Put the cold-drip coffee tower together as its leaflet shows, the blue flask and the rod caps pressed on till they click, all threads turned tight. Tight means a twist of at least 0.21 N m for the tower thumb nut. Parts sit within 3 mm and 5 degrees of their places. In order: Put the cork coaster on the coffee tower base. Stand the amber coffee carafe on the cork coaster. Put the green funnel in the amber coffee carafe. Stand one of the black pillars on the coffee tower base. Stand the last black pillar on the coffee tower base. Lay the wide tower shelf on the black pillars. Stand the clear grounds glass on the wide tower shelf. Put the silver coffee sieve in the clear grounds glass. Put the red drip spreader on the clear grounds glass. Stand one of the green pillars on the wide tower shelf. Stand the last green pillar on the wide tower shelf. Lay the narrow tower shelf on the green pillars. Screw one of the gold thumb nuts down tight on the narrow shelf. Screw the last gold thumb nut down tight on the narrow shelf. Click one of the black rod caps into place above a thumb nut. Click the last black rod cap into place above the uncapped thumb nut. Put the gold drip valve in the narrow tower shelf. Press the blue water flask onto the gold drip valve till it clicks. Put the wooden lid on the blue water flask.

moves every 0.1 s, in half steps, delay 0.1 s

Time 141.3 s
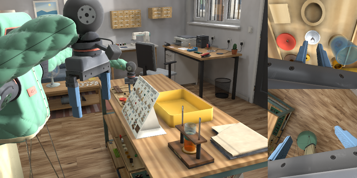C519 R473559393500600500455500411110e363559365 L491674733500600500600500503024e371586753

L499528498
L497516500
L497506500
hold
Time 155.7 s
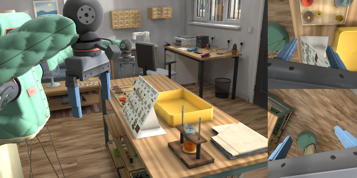C519 R473559393500600500455500411110e363559366 L484627699500600499600500503075e368581753

L471588556
L470590557
L473590555
L473588555502500499500
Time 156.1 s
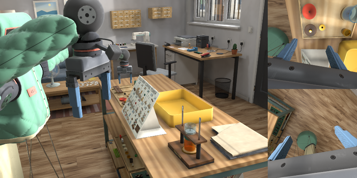C519 R473559393500600500455500411110e363559365 L478647711500600499600500503075e359583754

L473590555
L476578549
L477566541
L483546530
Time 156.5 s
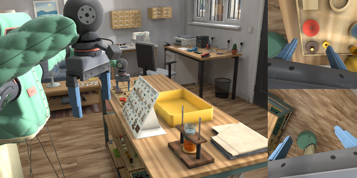C519 R473559393500600500455500411110e363559366 L473665722500600500600500503075e353583755

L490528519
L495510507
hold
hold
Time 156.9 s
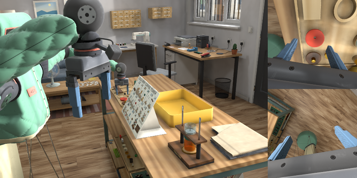C519 R473559393500600500455500411110e363559366 L471671725500600500600500503075e353583755

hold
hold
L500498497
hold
